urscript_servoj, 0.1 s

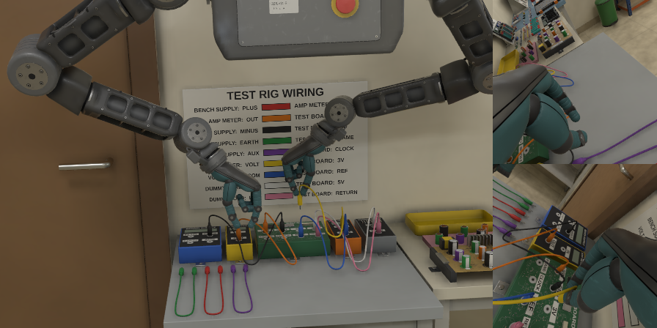R joints 37 41 -85 110 44 -39 -10, 337 -19 152, 7 -1 -100, 17 99 1, 0, tips 15 36 124, 17 53 126, 6 44 64, -10 42 57. L joints 24 63 -90 126 48 -31 -24, 149 122 138, -10 1 -99, -1 100 1, 6, tips 15 -32 124, 15 -62 125, 6 -44 74, -10 -40 66. Torso joints 590. Base. Camera -1296 153 610, 97 -3 -23, -4 -100 -4
servoj([0.6424, 0.7163, -1.4764, 1.9136, 0.7678, -0.6783, -0.1806]) # right
rq_move(255) # right
set_thumb([0.015, 0.036, 0.124]) # right
set_index([0.017, 0.053, 0.126]) # right
set_middle([0.006, 0.044, 0.064]) # right
set_ring([-0.010, 0.042, 0.057]) # right
servoj([0.4109, 1.1042, -1.5756, 2.1996, 0.8341, -0.5484, -0.4254]) # left
rq_move(239) # left
set_thumb([0.015, -0.032, 0.124]) # left
set_index([0.015, -0.062, 0.125]) # left
set_middle([0.006, -0.044, 0.074]) # left
set_ring([-0.010, -0.040, 0.066]) # left
set_torso([0.590])
set_base([0.000, 0.000, 0.0000])

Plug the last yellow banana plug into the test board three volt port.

servoj([0.6708, 0.6694, -1.5025, 1.7777, 0.9293, -0.6266, -0.2831]) # right
set_thumb([0.016, 0.044, 0.122]) # right
set_index([0.018, 0.044, 0.123]) # right
set_ring([-0.010, 0.041, 0.058]) # right
servoj([0.4113, 1.1044, -1.5762, 2.1995, 0.8361, -0.5482, -0.4266]) # left
rq_move(238) # left
set_index([0.016, -0.061, 0.125]) # left
set_base([0.000, 0.000, 0.0003])
